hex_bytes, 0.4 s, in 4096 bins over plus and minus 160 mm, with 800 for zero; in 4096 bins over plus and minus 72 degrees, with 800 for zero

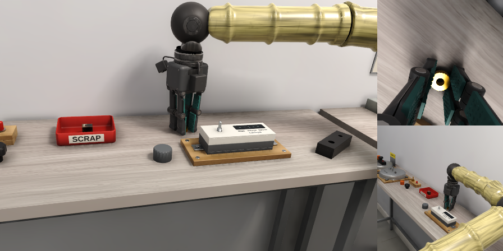R 11 314 725, 0 100 0, 78 0 63, 21. Camera 1183, 3 40 91, 100 -7 0

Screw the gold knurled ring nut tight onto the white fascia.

7F580277E8017FE7E3FED
